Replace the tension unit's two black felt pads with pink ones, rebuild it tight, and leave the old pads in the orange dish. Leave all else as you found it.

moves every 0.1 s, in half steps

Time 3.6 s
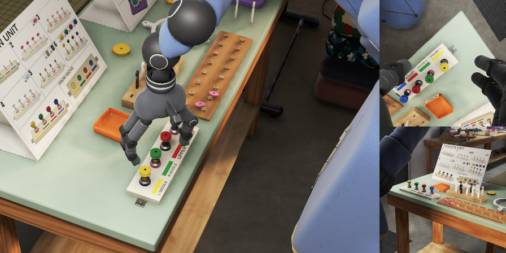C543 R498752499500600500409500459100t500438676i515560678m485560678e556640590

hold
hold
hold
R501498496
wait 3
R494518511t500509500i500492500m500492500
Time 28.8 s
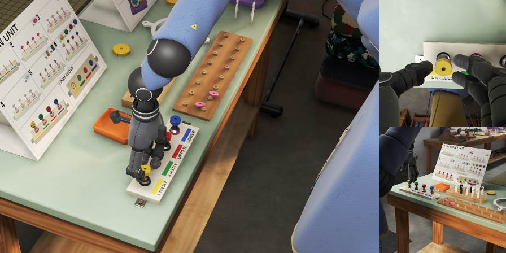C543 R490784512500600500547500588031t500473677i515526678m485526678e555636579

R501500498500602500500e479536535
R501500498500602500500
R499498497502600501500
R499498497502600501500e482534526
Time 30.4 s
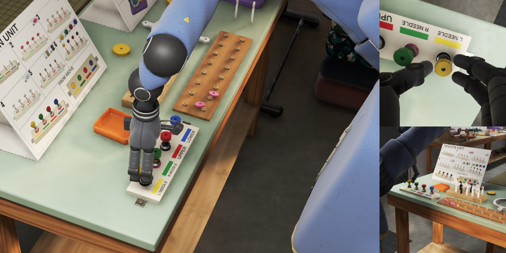C543 R490784512500600500475500403031t500473677i515526678m485526678e544661600

R501500498500600500500
R501498496502602501500e487530512
R501498496502600501500
R501498496500588500500
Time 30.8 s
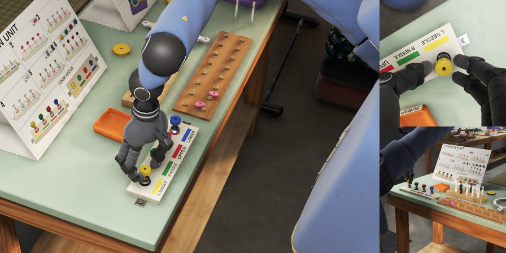C543 R490784512500600500416500446031t500473677i515526678m485526678e542668603

R501500496500550500500e495518507
R501500498500516500500
hold
hold
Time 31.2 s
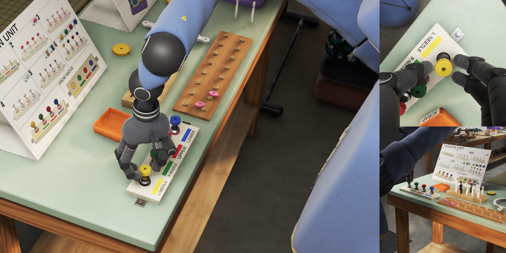C543 R490785512500600500406500466031t500473677i515526678m485526678e541670604

R501498496t500505500i500495500m500496500e502490494
Re506480489
Rt500505500m500496500e508476490
R501498498500498500500t500505500i500495500m500496500e507480492
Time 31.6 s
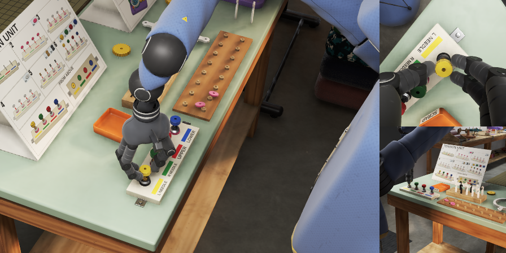C543 R490785512500600500406500466023t500477677i515521678m485523678e542666602

R501498498t500499500m500496500e504488495
Ri500495500m500496500
R501500498500498500500i500495500m500501500
Rt500505498i500498499m500499499
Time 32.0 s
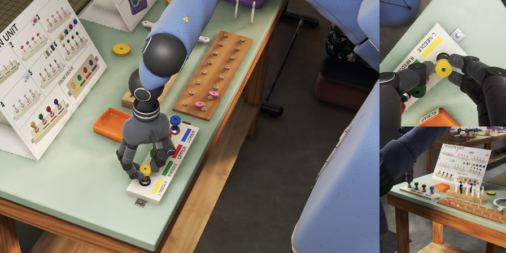C543 R490785512500600500407500464020t500476677i515518678m485520678e543664601

Rt500510497i500496498m500496498
R501498498500492500500t500512496i500494497m500493498
R501498498500458500500t500507498i500495498m500496499
R501498498500422500500e508478488
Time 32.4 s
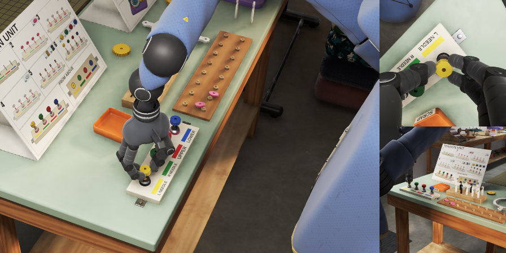C543 R490785512500600500412500453017t500479676i515517678m485519677e543663601

R499496497500408500500t500507498i500495498m500496499
R499496497500408500500t500509498i500494498m500495499
R499498497500412500500t500510497i500493498e502492494
R499498497500408500500
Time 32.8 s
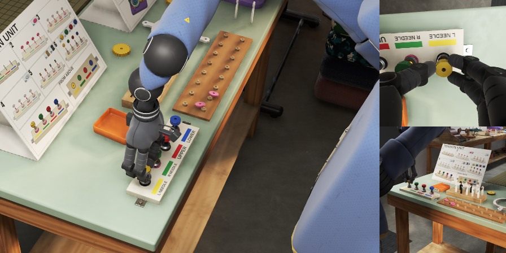C543 R490785512500600500453500412017t500479677i515517678m485519677e545658598

R499498497500404500500m500495498
R499498496500402500500e511470481
R499498496500400500500
R499498496500398500500e511468474
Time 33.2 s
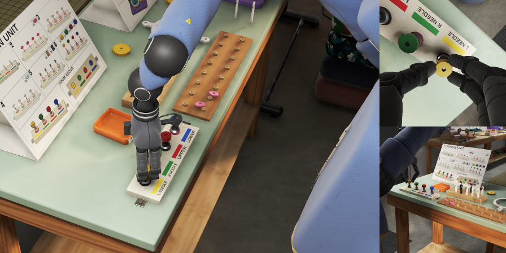C543 R490785513500600500530500405016t500479677i515517678m485519677e547653594

R499498496500400500500
R500498494500400500500e511470474
R500496494500400500500
R502498494500398500500e514470473
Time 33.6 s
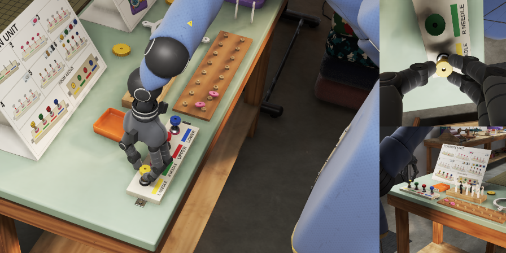C543 R489785512500600501587500450016t500479677i515517678m485518677e550646588

R502498494498398499500
R502498494498396499500e513470469
R502498494500396500500
R504496495500396500500
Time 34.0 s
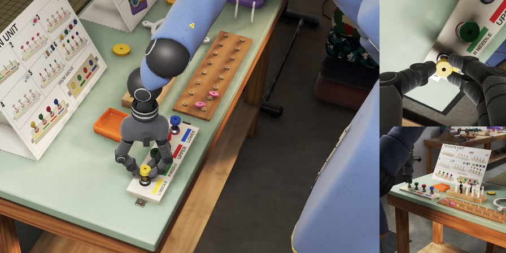C543 R489785512500600500597500523016t500479677i515517678m485518677e553638581

R504498495500394500500e515472463
R504498495500396500500
R503496497500396500500e516472461
R503498497499394497500
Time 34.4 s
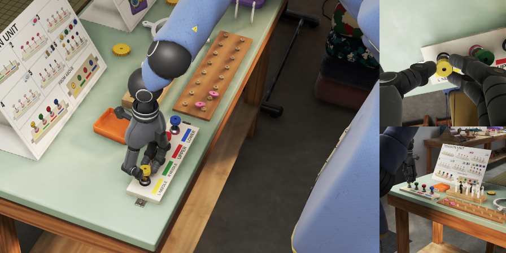C543 R489785512500600501561500579016t500479677i515518678m485518677e557632573

R505498498499396497500e515474459
R504498499500396500500
R504496499499394502500
R504496499498396499500e515478457
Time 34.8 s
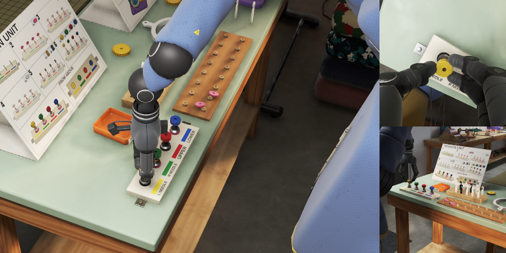C543 R490784511500600501480499598016t500480676i515518678m485518677e561626564

R503498499498400499500
R503496499500408500500e508490473
R502498501500416500500e499500496
R500498500500444500500e495506507
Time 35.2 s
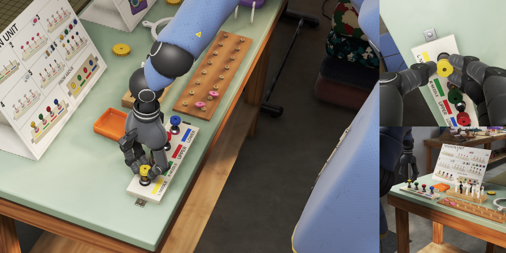C543 R490785512500600500422500563016t500480676i515518678m485519677e563623558

hold
hold
hold
Rt500505498i500496498m500497499e493506513
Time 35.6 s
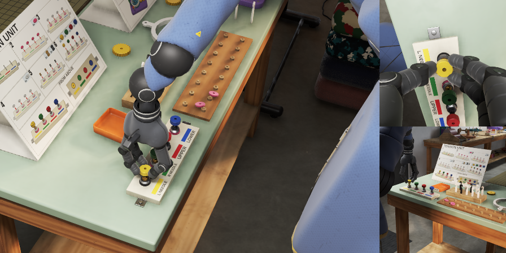C543 R490784512500600500417500555016t500480676i515518678m485519677e563624558

Rt500501500i500499500m500499500e490512522
Rt500499500i500501500m500501500e489514526
R501498498500508500500t500498500i500503500m500503500e488516528
R501498498500544500500t500497500i500504500m500505500
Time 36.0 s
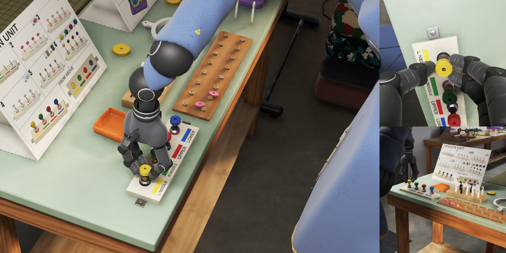C543 R490784512500600500420500560020t500477677i515520678m485520677e561626563

R501498496500582500500t500495499i500507500m500506500
R501500498500600500500t500496500
R501498498502602501500m500502501e480528539
R501498496502604501500m500501501
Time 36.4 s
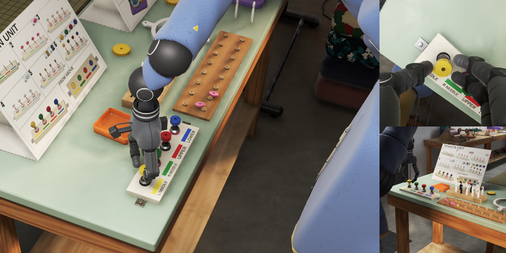C543 R490784512500600500480500598030t500473677i515526678m485525678e558631573

R501498496502604501500e481532536
R499498497500604500500
R499498497500604500500e481534536
R501500498500604500500
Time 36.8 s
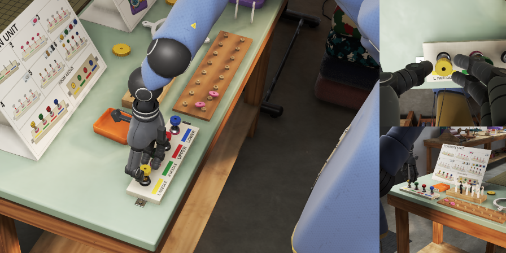C543 R490784512500600500553500584031t500473677i515526678m485526678e554638581

R501498498502604501500e481532529
R498498499502602501500
R499498497500604500500e482534527
R501500498500604500500
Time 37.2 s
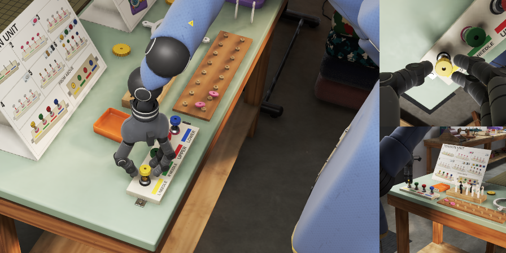C543 R489784512500600500597500524031t500473677i515526678m485526678e551644588

R500500500500604500500
R500498500502602501500e484538526
R502498501503602499500
R503498497501602498500e484532520
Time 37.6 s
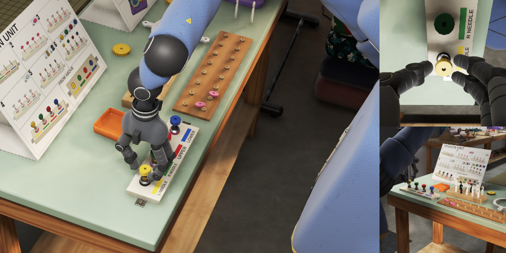C543 R489784512500600500587500450031t500473677i515526678m485526678e548652594

R503500497500600500500
R501500498502596501500
R501500498502592501500e489526513
R501498498500590500500e496510505
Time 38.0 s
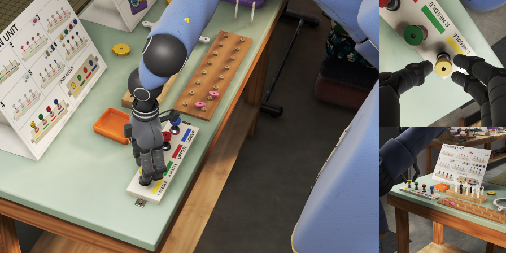C543 R489784512500600500535500406031t500473677i515526678m485526678e545658598

R503498499500592500500
R503498499500596500500e490528516
R503498499500598500500
R503498499500600500500
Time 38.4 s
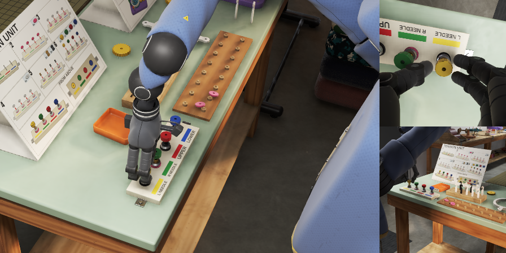C543 R490784513500600500465500406031t500473677i515526678m485526678e544663601

R501500496500600500500e487532512
R502500494502600501500
R502498494502598501500
R501498496500572500500
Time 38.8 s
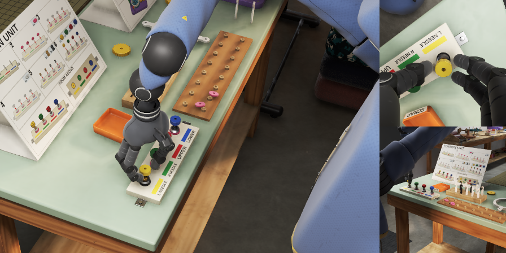C543 R490784512500600500416500446031t500473677i515526678m485526678e541669604

R501500498500534500500
R501498498
hold
Rt500501500i500499500m500499500
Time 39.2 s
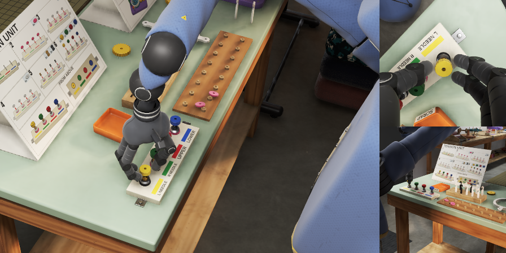C543 R490784512500600500409500459031t500473677i515526678m485526678e541671604

Rt500505500i500495500m500495500e504490495
Rt500505500m500495500e507480492
Rt500505500i500495500m500495500e508476490
Rt500501500i500495500m500495500e508478490
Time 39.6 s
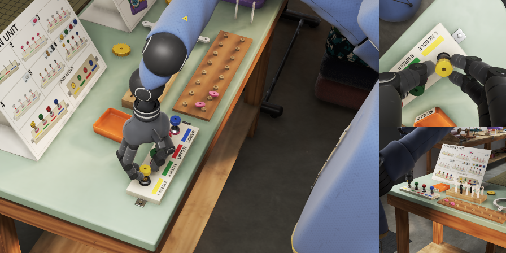C543 R490784512500600500409500459021t500477677i515521678m485521678e542667603

R501498498500498500500i500495500m500495500
Ri500494500m500499500
Rt500505499i500498499m500498499
Rt500509497i500496498m500496498
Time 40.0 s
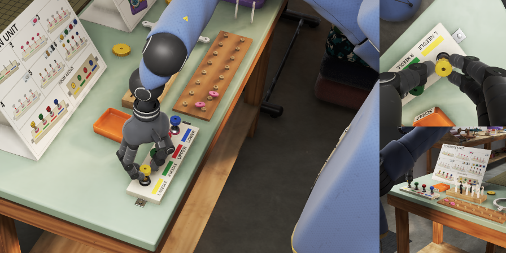C543 R490784512500600500409500458020t500477677i515519679m485519678e543665602

R503500499500498500500t500511496i500495497m500494497
Rt500508497i500495498m500495498
R501498498500474500500i500494498m500494498e503490492
R499498497501436498500
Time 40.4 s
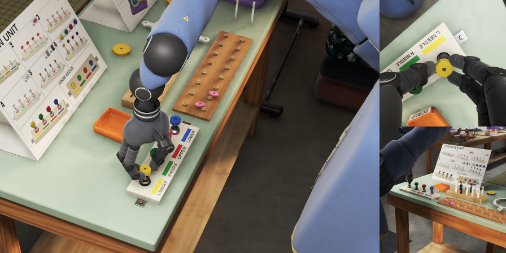C543 R490785512500600500413500452018t500479676i515519678m485519678e543664602

R499498497500410500500t500508497i500493498e510472484
R499496497500406500500t500509497m500493498
R501498498500410500500t500511496i500492497m500493498
R499498497500408500500e503492497
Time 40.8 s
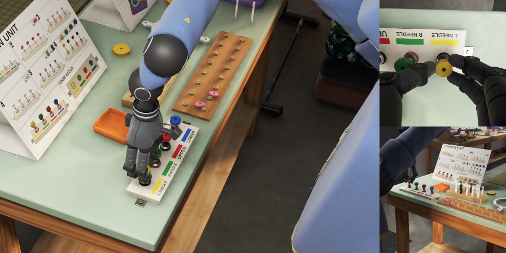C543 R490785512500600500468500405017t500479677i515518678m485518678e545658598

R499496497500406500500
R499496497500402500500
R499498496500400500500e512470479
R499496496500400500500
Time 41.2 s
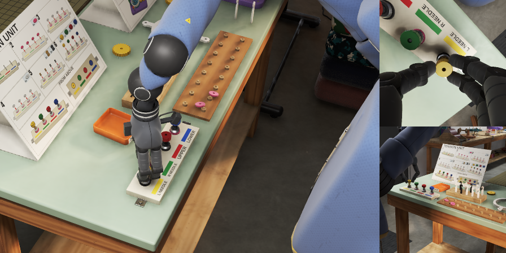C543 R490784512500600500539500408017t500479676i515518678m485518678e547654596

R501496496500398500500
R501498496500398500500e511468474
R501498496500396500500
R502496494500396500500e513466471
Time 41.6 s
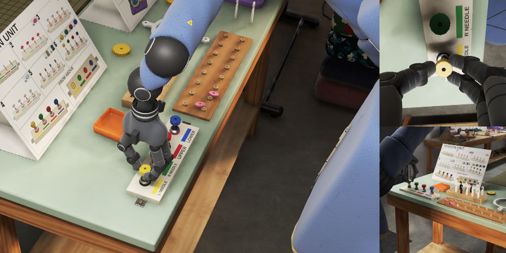C543 R489785512500600500591500459017t500479676i515518678m485518678e550647590

R501496496500398500500
R501496496500396500500e514468467
R501496496500396500500
R503496497500398500500
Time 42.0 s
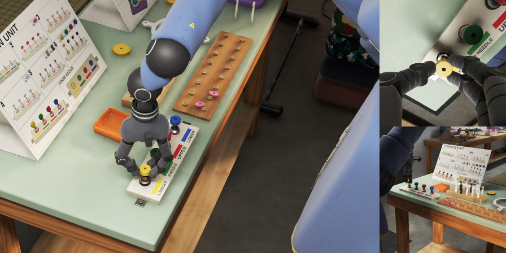C543 R489784512500600500594500533017t500479676i515518678m485518678e553640583

R503496497500396500500e517470466
R503498497500396500500
R503496497500396500500e516472461
R503496497498396499500
